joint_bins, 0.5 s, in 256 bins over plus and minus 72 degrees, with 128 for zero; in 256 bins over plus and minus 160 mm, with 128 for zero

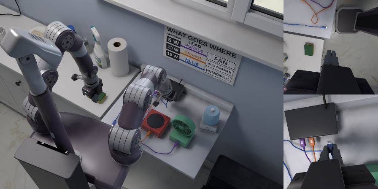R joints 0 59 38 57 -22 7 28, 577 -199 72, 34 -4 -94, -13 -99 0, 16. L joints -20 23 10 135 -1 12 -79, 311 98 260, -1 1 -100, -99 17 1, 2. Torso joints 858. Base. Camera -466 -505 1575, 54 24 -80, 38 -92 -2

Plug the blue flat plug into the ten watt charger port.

128 127 132 123 123 130 136 0 128 128 128 128 128 128 128 16 128 128 128 128
